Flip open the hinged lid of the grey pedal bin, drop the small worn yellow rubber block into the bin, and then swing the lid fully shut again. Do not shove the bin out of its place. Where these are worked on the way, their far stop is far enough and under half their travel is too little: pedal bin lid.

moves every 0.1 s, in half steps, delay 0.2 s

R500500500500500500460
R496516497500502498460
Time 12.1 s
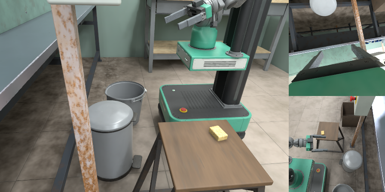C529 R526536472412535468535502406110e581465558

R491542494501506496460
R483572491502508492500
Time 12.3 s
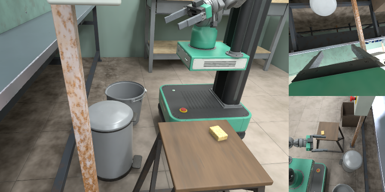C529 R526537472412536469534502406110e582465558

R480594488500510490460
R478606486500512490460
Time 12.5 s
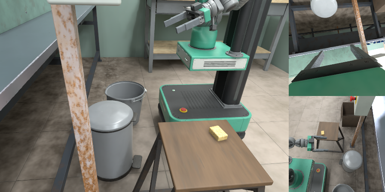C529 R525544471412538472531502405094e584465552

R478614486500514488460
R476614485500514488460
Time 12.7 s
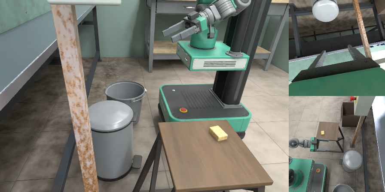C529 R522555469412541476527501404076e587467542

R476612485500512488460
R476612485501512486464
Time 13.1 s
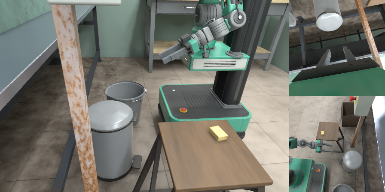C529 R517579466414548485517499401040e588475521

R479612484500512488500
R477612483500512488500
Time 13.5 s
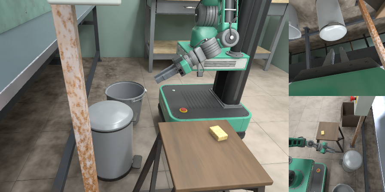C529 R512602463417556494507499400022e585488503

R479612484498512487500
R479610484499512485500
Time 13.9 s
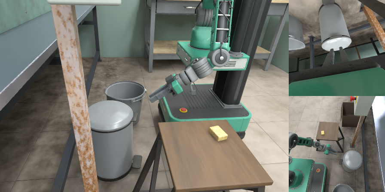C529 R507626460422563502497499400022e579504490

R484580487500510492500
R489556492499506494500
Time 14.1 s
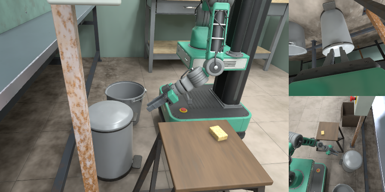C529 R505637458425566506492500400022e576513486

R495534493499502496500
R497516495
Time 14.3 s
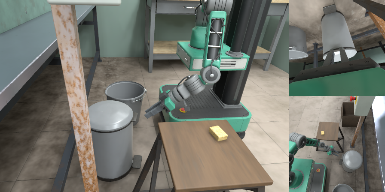C529 R504643457427567508489500401022e574518484

hold
hold
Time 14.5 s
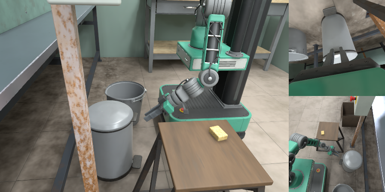C529 R504645457427568508489500401022e574520483

hold
R498502502
R485518505501500504500
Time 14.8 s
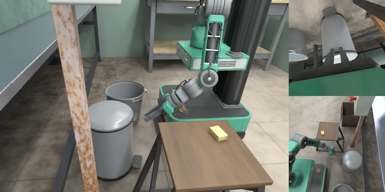C529 R504645457427568508489500401022e573520483

R468534510502500511500
R457540514502498513500
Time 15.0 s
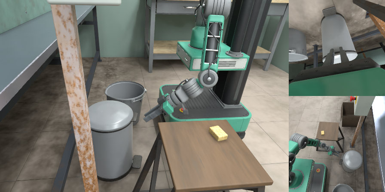C529 R502647457426567508489500401022e573521483

R453534511500498510500
R460520509500498508500
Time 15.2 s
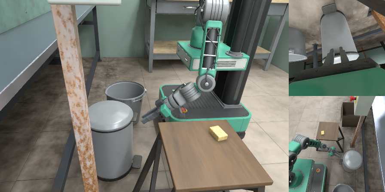C529 R498651458424564508489500401022e571528482

R471506503501500506500
R484484501
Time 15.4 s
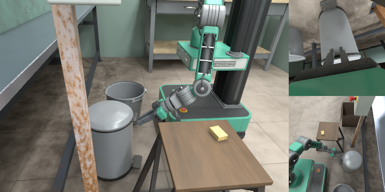C529 R493654459422562508490500401022e569532482

R494466501
R496444499
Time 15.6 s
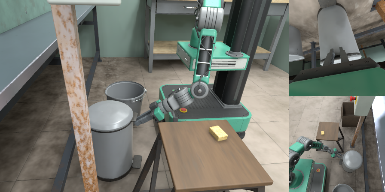C529 R491653460421561509489501401022e568532482

R492430500
R479412502
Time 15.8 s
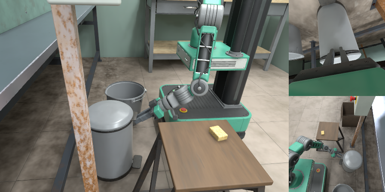C529 R491648460421561509490500401022e568527483

R467400504
R452394505
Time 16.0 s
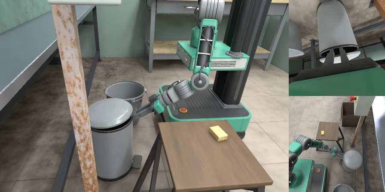C529 R490639460421561508490500401022e568520484

R446396504
R440400507500500500500
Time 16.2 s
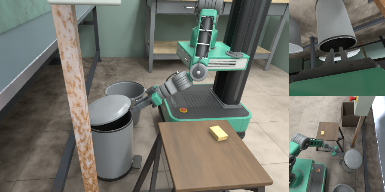C529 R486628460421561508490500401022e566511488

R435404508e479440547
R429410509
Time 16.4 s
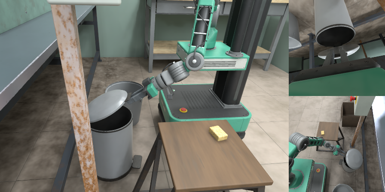C529 R480618461421561508490500401022e563503492

R421416509
R413422510
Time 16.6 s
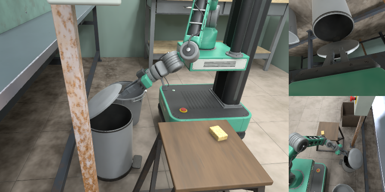C529 R473609461421561508490500401022e561498497

R408434511
R402444510
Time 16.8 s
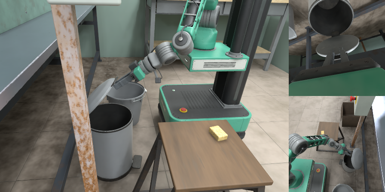C529 R463600463421561508490500401022e558494501

R398454511
R394464510
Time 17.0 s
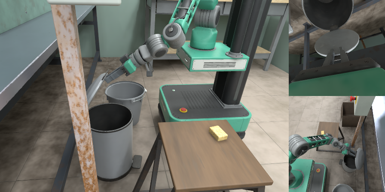C529 R454595463421561508490500401022e554493503

R396474511
R408484511
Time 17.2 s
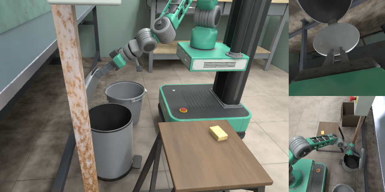C529 R443591464421561509489500401022e549494504

R429492509
R456498504
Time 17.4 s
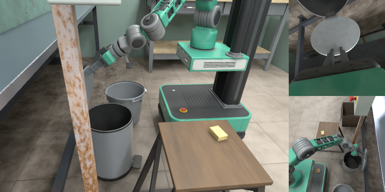C529 R432589466421561509489500401022e544496505

R475500503
R490502500
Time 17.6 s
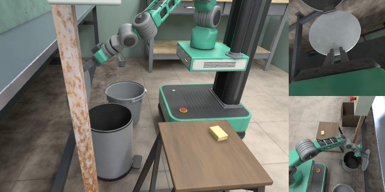C529 R427588466421561509489500401022e542498505

R496500499
hold
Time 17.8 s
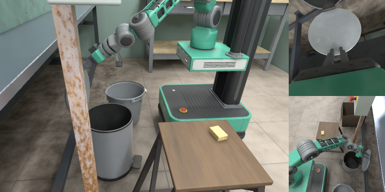C529 R426589466421561508490500401022e541499505

hold
R518502491495504495540
R538506483488508488540
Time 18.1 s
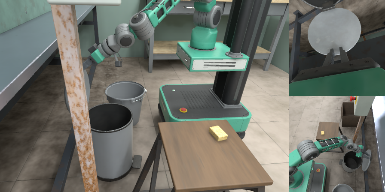C529 R426588466421561508490500401022e541499505

R558508474484512479540
R573514471481514474540
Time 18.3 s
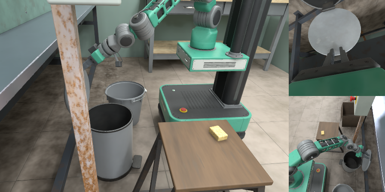C529 R428589465423563508488498401022e542497505

R586514466477516471540
R593514461475516471536
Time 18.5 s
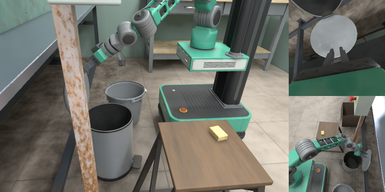C529 R434590463428569507483493402032e544495505

R598514458477516471500
R602516458477516469500
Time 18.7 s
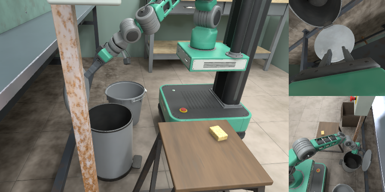C529 R444591459436576505477487404050e547492506

R604514457477516469500
R604514459477516469500
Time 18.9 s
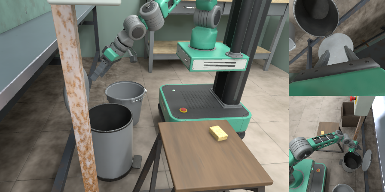C529 R454593454443582502470481406068e550489507

R602514458477516469500
R597514460475516469500
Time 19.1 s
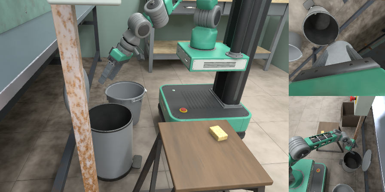C529 R464594450452588498462477410072e553487508

R598512458475516471500
R598510458475514471500
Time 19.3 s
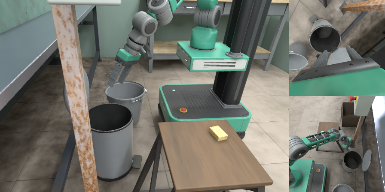C529 R475596446461592493455475414072e554485510

R595510459477514469500
R593510461477516469500
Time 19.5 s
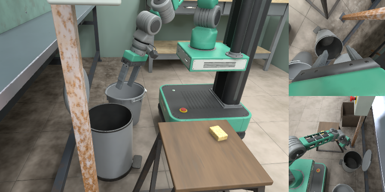C529 R485597442470594487447472420072e556483511

R593510459475516469500
R594508457475516471500
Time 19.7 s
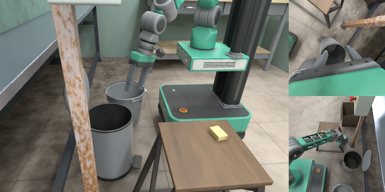C529 R494598438479596481440472425072e557482513

R595508459475514469500
R596506457475514469500
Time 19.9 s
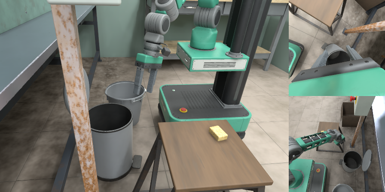C529 R504598433487596474433472431072e558481514

R593506459475516471500
R596508457475516471500
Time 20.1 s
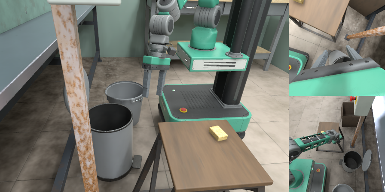C529 R514599429496594467427474437072e559480514

R596506457475516469500
R594506457475514469500
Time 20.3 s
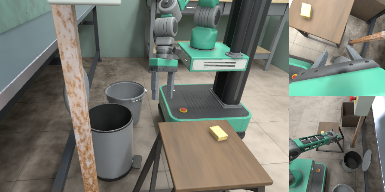C529 R524600425502591459421477444072e560480515

R598506456475514471500
R598504454475516471500
